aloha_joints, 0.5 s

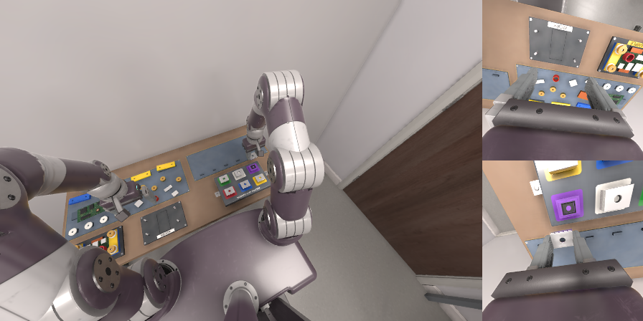R joints 16 21 32 100 0 26 -15, 408 -287 69, 1 -1 -100, 1 100 -1, 39. L joints 6 6 13 129 0 31 -6, 332 219 164, 0 0 -100, 0 100 0, 94. Torso joints 701. Base. Camera 5 -31 744, 49 -24 -84, -43 -90 0
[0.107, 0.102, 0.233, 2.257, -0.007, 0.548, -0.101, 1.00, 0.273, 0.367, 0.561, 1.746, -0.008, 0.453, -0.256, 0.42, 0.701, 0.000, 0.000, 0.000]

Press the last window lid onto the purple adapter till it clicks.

[0.108, 0.103, 0.233, 2.256, -0.006, 0.547, -0.102, 1.00, 0.252, 0.241, 0.629, 1.916, -0.007, 0.350, -0.241, 0.30, 0.701, 0.000, 0.000, 0.000]
